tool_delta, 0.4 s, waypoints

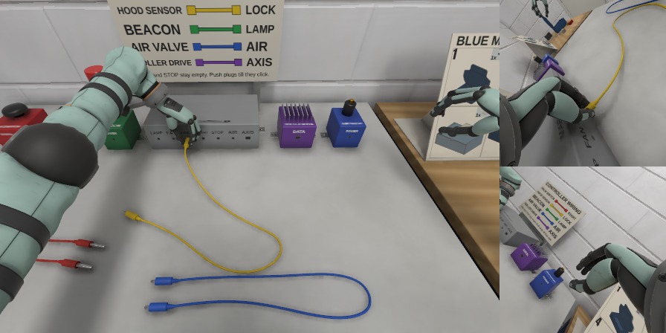R 348 250 349, -29 77 58, -33 -64 69, 21, tips 13 23 105, 18 56 105, 3 56 105. L -165 397 468, 1 100 -5, -100 1 8, 6, tips 15 -30 105, 16 -49 106, 5 -48 105. Base. Head 0 34. Camera 444, 0 73 69, 100 0 0

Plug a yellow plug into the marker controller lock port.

R499501502500500500501t500500500i500500500m500500500 L497502500499500500494t500471486i500521490m499511494 B500500500 E500499
